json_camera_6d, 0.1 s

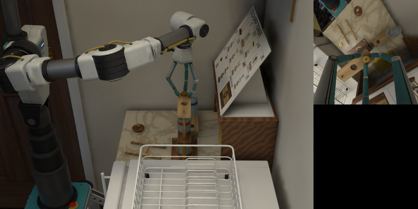R 109 -49 1638, 4 84 55, 96 -19 21, 36, tips 0 -25 200, 21 12 200, -21 12 199. Base. Camera 1134, -4 -83 -55
{"arm": {"position": [0.109, -0.049, 1.638], "rotation": [-0.277, -0.516, 0.811, 0.960, -0.187, 0.209], "gripper": 0.036, "thumb": [0.000, -0.025, 0.200], "index": [0.021, 0.012, 0.200], "middle": [-0.021, 0.012, 0.199]}, "base": [0.000, 0.000, 0.000]}

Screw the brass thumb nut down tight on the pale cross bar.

{"arm": {"position": [0.109, -0.050, 1.638], "rotation": [-0.269, -0.518, 0.812, 0.962, -0.182, 0.203], "gripper": 0.022, "thumb": [0.000, -0.015, 0.200], "index": [0.017, 0.009, 0.200], "middle": [-0.012, 0.007, 0.199]}, "base": [0.000, 0.000, 0.000]}
